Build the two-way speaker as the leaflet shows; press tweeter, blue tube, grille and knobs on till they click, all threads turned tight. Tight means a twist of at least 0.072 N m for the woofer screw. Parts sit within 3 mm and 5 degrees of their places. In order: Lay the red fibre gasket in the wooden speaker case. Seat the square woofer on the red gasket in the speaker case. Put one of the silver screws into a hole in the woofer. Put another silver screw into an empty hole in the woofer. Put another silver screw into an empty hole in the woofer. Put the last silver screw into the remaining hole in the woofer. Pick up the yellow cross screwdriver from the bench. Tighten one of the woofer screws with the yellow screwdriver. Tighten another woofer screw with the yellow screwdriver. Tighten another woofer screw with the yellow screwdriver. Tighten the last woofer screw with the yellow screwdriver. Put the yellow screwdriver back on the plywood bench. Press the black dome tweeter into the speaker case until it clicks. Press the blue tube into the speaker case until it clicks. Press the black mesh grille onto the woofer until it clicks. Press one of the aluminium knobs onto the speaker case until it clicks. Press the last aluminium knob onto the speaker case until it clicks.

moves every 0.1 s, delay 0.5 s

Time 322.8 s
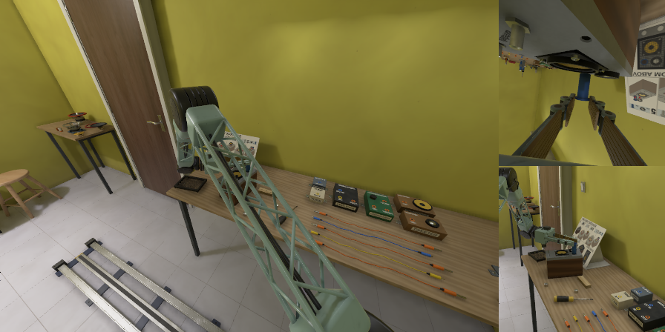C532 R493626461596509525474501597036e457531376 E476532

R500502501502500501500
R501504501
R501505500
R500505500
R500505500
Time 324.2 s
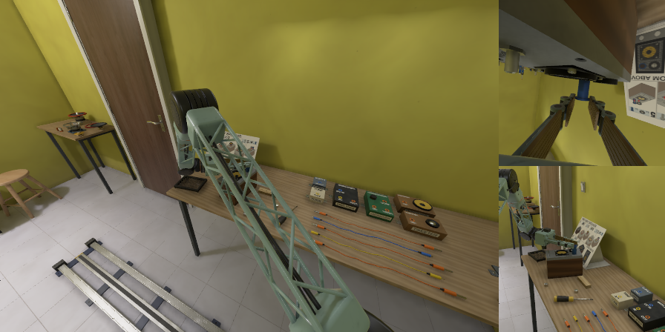C532 R493630461596509526474499597036e457533377 E476532

R500503500500500501510
hold
hold
R500500500500500500500
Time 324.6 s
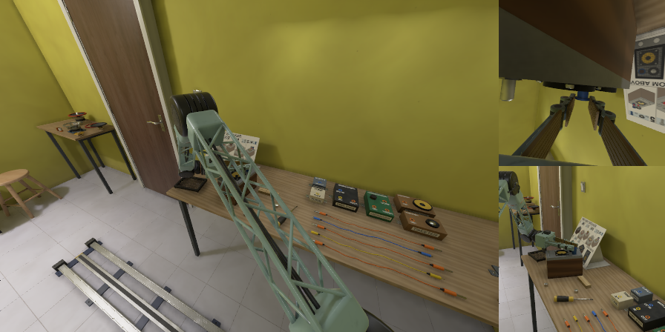C532 R493635461596509525475499597036e456536378 E476532

R500499500500500501500
R500498500499500506500
R501497500497500512470
R502498500495500518500
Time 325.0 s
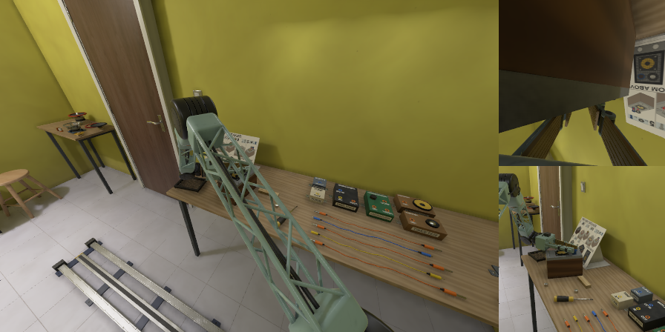C532 R493637461596510525475499597040e455538379 E476532

R502500500494500522500
R501499500495500520500
R500499500496500516500
hold
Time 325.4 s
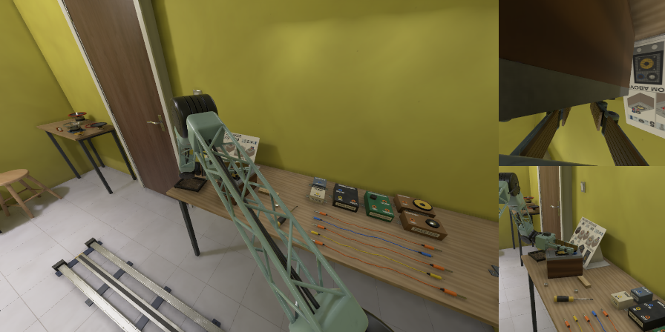C532 R493637461596513525475498597046e456536378 E476532

R500500500499501504500
hold
R501499501500500500500
hold
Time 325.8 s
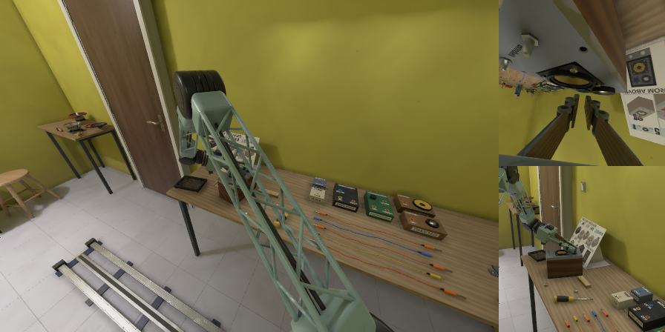C532 R493637461589539524475498597016e464519373 E476532

R500500500
hold
R500502500
R500504500
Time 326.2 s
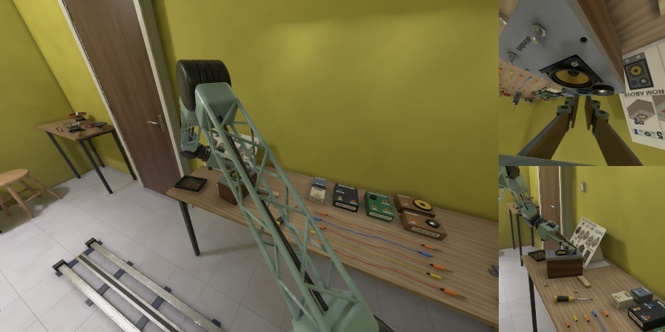C532 R493637461586547522476499597016e468515371 E476532

R500506500
R500505500
R500505500
R500507500
R500509500
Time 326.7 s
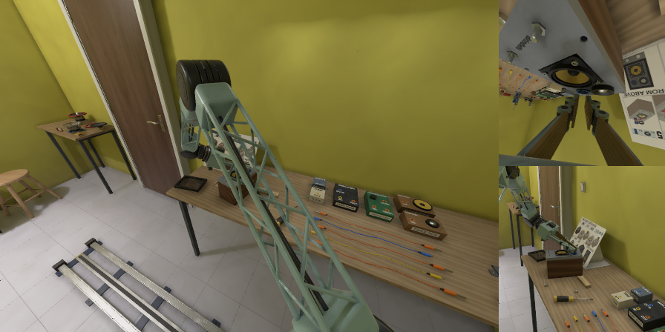C532 R493637461586547522475499597016e467515372 E476532

R500511500
R500513500
R501514500
R500501501500500500500
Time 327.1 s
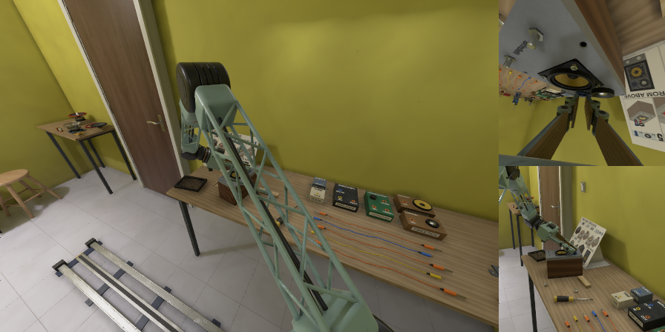C532 R493638461586546522475499597016e467516372 E476532

R500501501500500502500
hold
R501501500500500502500
R500502500
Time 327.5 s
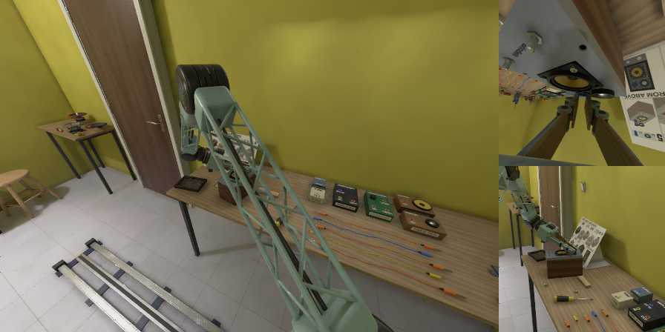C532 R493639462586545523475499597016e466517373 E476532

hold
R500501499500500501500
R500495499
R499488500500500502540
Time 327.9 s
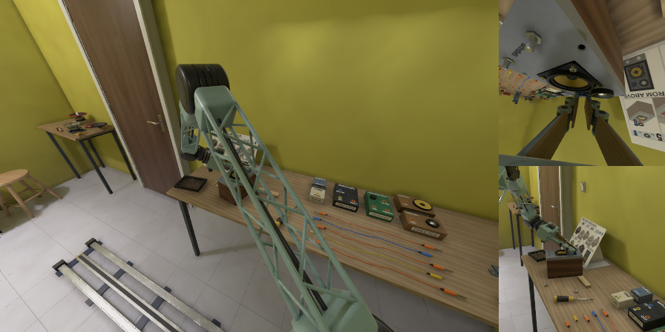C532 R493638462586545523475498597016e466517373 E476532

R482480502501504509540
R460475504503510518540
R444479506503514525540
R439486508503514529540
